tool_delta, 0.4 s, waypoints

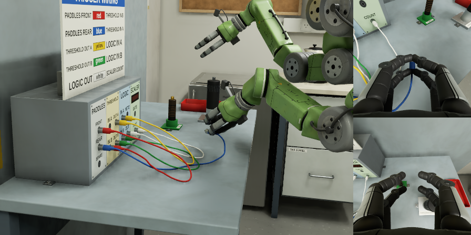R 98 135 1642, -77 62 17, 21 0 98, 26, tips 18 -21 147, 18 21 147, -18 21 146, -18 -21 147. L 123 344 1317, -48 65 58, 77 0 64, 0, tips 18 5 145, 18 -4 145, -18 -9 146, -18 10 146. Base. Camera 1300, 1 23 97, 100 -3 0

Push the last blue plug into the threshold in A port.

R500500500500500500501t500500500i500500500m500501500r500500500 L476444439526496477501t500469477i500543463m500545463r500455463
